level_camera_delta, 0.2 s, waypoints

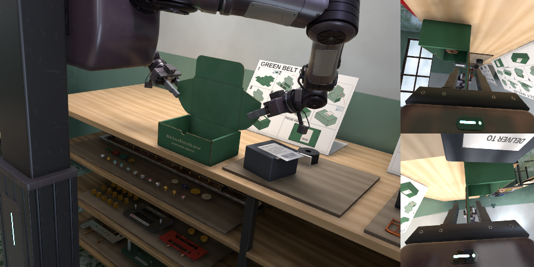R 201 327 1153, -66 50 56, -65 -2 -76, 40. L -46 325 1361, 65 50 -57, 65 2 76, 40. Base. Camera 1282, 3 33 94, 100 -8 0

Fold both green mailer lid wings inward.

R500500501500500500460 L500501500500500500463 B500500500
